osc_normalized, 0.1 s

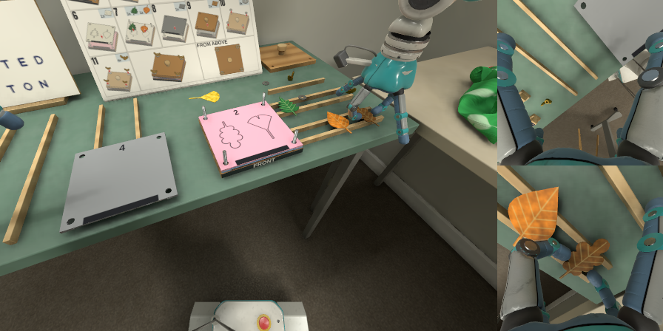R 514 -256 811, 0 -1 -100, 38 -92 1, 32, tips 0 -24 111, 91 0 113, 0 22 111, -93 0 112. L 296 343 930, 0 0 -100, 38 -93 0, 126, tips 0 90 112, 90 0 112, 0 -90 112, -90 0 112. Base. Head 0 50. Camera 153 0 1075, 64 0 -77, 0 -100 0

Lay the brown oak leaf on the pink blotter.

[-0.002, -0.001, 0.014, 0.000, 0.000, -0.007, 0.73, 0.000, 0.000, 0.000, -0.007, 0.000, 0.004, 0.000, 0.000, 0.000, 0.000, 0.000, 0.000, 0.000, 0.000, 0.000, 0.000, 0.000, 0.000, -1.00, 0.000, 0.000, 0.000, 0.000, 0.000, 0.000, 0.000, 0.000, 0.000, 0.000, 0.000, 0.000, 0.000, 0.000, 0.000, 0.000, 0.000]
